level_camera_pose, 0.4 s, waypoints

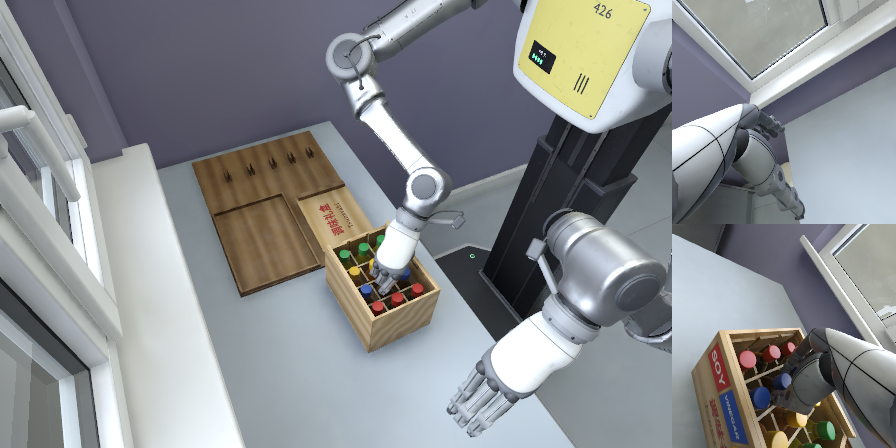R 113 841 553, -16 98 7, -47 -2 -88, 14, tips 15 29 135, 17 71 136, 7 48 67, -12 46 60. L 216 632 245, 0 100 0, 81 0 58, 104, tips 9 10 133, 25 -112 135, 7 -113 135, -11 -113 131. Base. Camera 964, 0 76 65, 100 0 0
R528710388484598507453498412014t500500500i500500500m500500500r500500500 L554658311500600500581500558104t500500500i500500500m500500500r500500500 B500500500

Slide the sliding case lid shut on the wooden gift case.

R528708388484598507453498412016t500499499i500501499m500500508r501497508
